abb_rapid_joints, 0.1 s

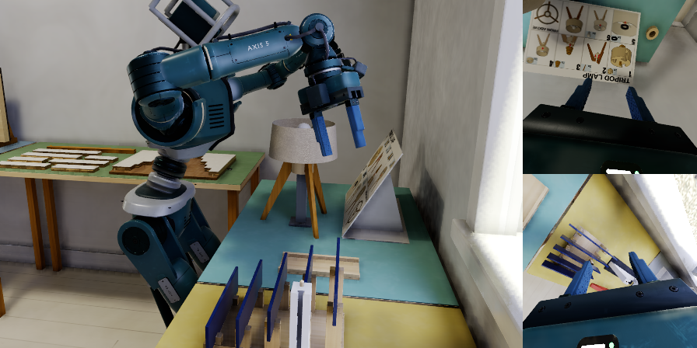R joints 141 67 -124 91 91 -92 142, 482 -471 375, 29 -21 -93, 77 -52 36, 66. L joints 103 63 -71 106 -95 96 -145, 494 310 391, 48 -3 -87, 11 99 3, 62. Torso joints 394. Base. Camera 489 -1329 553, -17 95 -27, 98 18 1
T_ROB_R: MoveAbsJ [141.3,67.2,-123.6,90.6,91.0,-92.1,141.9], vmax, fine, tool0;
T_ROB_R: g_MoveTo 66.0;
T_ROB_L: MoveAbsJ [102.8,63.2,-70.8,106.2,-94.5,95.5,-144.8], vmax, fine, tool0;
T_ROB_L: g_MoveTo 62.1;
Set_torso [394.0];
Set_base [0.0,0.0,0.0];

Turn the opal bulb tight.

T_ROB_L: MoveAbsJ [101.4,63.7,-71.7,104.6,-97.9,93.6,-143.9], vmax, fine, tool0;
Set_base [0.0,-0.1,0.0];
